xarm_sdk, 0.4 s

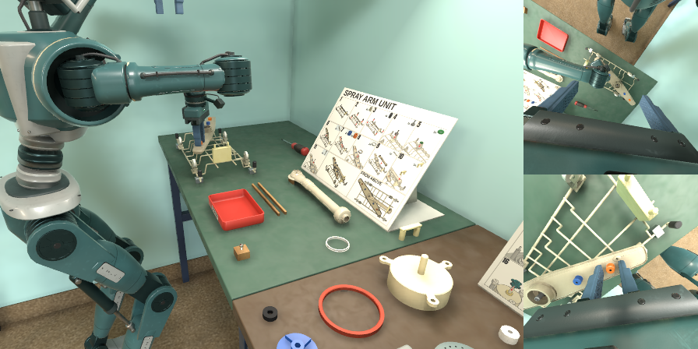R 398 -58 98, 2 0 -100, -75 -66 -2, 28. L 351 -27 493, 0 2 -100, -1 100 2, 110. Base. Camera -128 -1009 466, 58 70 -42, 77 -64 0
right.set_servo_cartesian([398.3, -58.0, 98.5, -179.1, -0.4, -48.3])
right.set_gripper_position(215)
left.set_servo_cartesian([350.9, -26.6, 492.9, 179.0, -0.2, -179.2])
left.set_gripper_position(850)
base.move(0.0, 0.0, 0.0)

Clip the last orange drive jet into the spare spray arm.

right.set_servo_cartesian([398.3, -58.0, 101.9, -179.0, -0.4, -48.2])
right.set_gripper_position(192)
base.move(0.1, 0.0, 0.0)
